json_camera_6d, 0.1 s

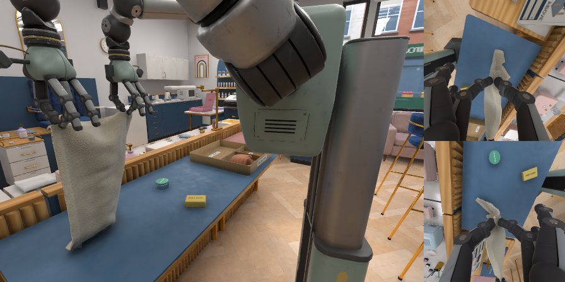R -277 -100 654, -1 96 27, 96 8 -26, 2, tips 0 -6 145, 23 78 145, 0 13 146, -23 78 145. L -336 -45 448, 0 97 25, -96 -7 26, 0, tips 0 8 146, 23 -77 145, 0 -9 148, -23 -77 145. Base. Camera 437, 0 -96 -27
{"right": {"position": [-0.277, -0.100, 0.654], "rotation": [0.273, -0.255, 0.928, 0.962, 0.079, -0.262], "gripper": 0.002, "thumb": [0.000, -0.006, 0.145], "index": [0.023, 0.078, 0.145], "middle": [0.000, 0.013, 0.146], "ring": [-0.023, 0.078, 0.145]}, "left": {"position": [-0.336, -0.045, 0.448], "rotation": [-0.274, 0.244, -0.930, -0.962, -0.070, 0.264], "gripper": 0.000, "thumb": [0.000, 0.008, 0.146], "index": [0.023, -0.077, 0.145], "middle": [0.000, -0.009, 0.148], "ring": [-0.023, -0.077, 0.145]}, "base": [0.000, 0.000, 0.000]}

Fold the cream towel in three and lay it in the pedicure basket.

{"right": {"position": [-0.273, -0.154, 0.665], "rotation": [0.267, -0.255, 0.930, 0.964, 0.077, -0.255], "gripper": 0.000, "thumb": [0.000, 0.008, 0.138], "index": [0.023, 0.078, 0.145], "middle": [0.000, -0.008, 0.136], "ring": [-0.023, 0.078, 0.145]}, "left": {"position": [-0.333, -0.098, 0.458], "rotation": [-0.269, 0.245, -0.931, -0.963, -0.068, 0.261], "gripper": 0.000, "thumb": [0.000, -0.010, 0.137], "index": [0.023, -0.077, 0.145], "middle": [0.000, 0.017, 0.134], "ring": [-0.023, -0.078, 0.145]}, "base": [0.000, 0.000, 0.001]}
